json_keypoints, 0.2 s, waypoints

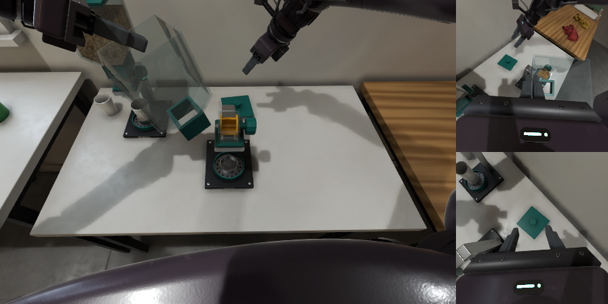R 663 -162 215, 35 35 -87, 71 -70 0, 56. L 474 91 405, 22 -76 -61, -90 -39 17, 3. Base. Camera 125 -9 587, 53 -8 -84, -14 -99 0
{"right": {"points": [621.0, -204.1, 319.3, 635.7, -135.0, 215.1, 689.7, -188.4, 214.9]}, "left": {"points": [448.5, 182.2, 478.8, 464.1, 86.7, 406.9, 484.5, 95.6, 403.1]}, "base": [0.0, 0.0, 0.000]}

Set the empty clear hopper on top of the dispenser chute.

{"right": {"points": [620.9, -204.1, 318.4, 635.4, -135.0, 214.2, 689.4, -188.4, 214.0]}, "left": {"points": [459.9, 133.2, 502.6, 466.8, 40.0, 426.6, 486.0, 45.3, 424.5]}, "base": [0.0, 0.1, 0.000]}
